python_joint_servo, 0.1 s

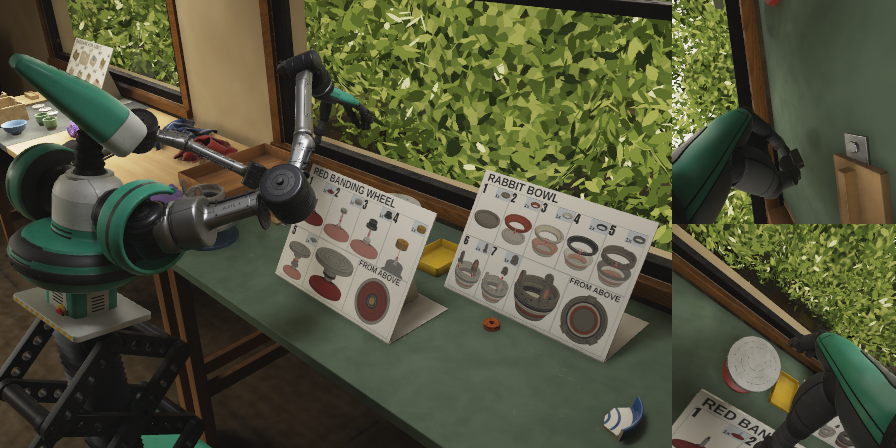R joints 121 55 -71 89 -104 96 -143, 581 -290 1152, 1 0 -100, 99 -12 1, 96, tips 15 -22 117, 21 117 119, 4 116 119, -13 117 115, -29 114 95. L joints 113 9 -124 74 42 -43 35, 715 10 842, 57 46 -68, -62 78 0, 8, tips 17 -30 125, 15 -63 126, 6 -44 67, -10 -42 59, -22 -40 54. Torso joints 177. Base. Camera -592 -1348 1713, 65 61 -45, 66 -75 -6
right.servo_j([2.107, 0.951, -1.238, 1.551, -1.820, 1.668, -2.490])
right.gripper.move(0.096)
right.move_thumb(0.015, -0.022, 0.117)
right.move_index(0.021, 0.117, 0.119)
right.move_middle(0.004, 0.116, 0.119)
right.move_ring(-0.013, 0.117, 0.115)
right.move_little(-0.029, 0.114, 0.095)
left.servo_j([1.971, 0.154, -2.167, 1.293, 0.726, -0.750, 0.610])
left.gripper.move(0.008)
left.move_thumb(0.017, -0.030, 0.125)
left.move_index(0.015, -0.063, 0.126)
left.move_middle(0.006, -0.044, 0.067)
left.move_ring(-0.010, -0.042, 0.059)
left.move_little(-0.022, -0.040, 0.054)
torso.move(0.177)
base.move(0.000, 0.000, 0.000)

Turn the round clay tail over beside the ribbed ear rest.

right.servo_j([2.104, 0.952, -1.239, 1.552, -1.820, 1.666, -2.490])
right.move_thumb(0.015, -0.023, 0.117)
right.move_index(0.021, 0.119, 0.116)
right.move_ring(-0.013, 0.116, 0.116)
left.servo_j([2.041, 0.098, -2.282, 1.288, 0.782, -0.695, 0.692])
left.gripper.move(0.000)
left.move_thumb(0.017, -0.036, 0.123)
left.move_index(0.017, -0.056, 0.124)
left.move_middle(0.006, -0.044, 0.066)
left.move_little(-0.021, -0.040, 0.053)
